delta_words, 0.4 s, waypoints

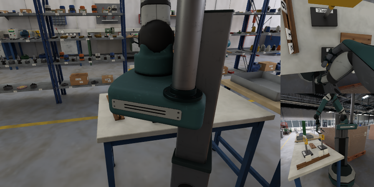R 12 270 936, -30 72 -63, 40 69 60, 22, tips 15 4 125, 21 41 115, 5 42 112. Base. Camera 552, 0 39 92, 100 1 0

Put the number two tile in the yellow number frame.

R left 30 down 30 tipaway 4 ccw 39 tipleft 4 open 1t500500500i500500500m500499500 B501500500
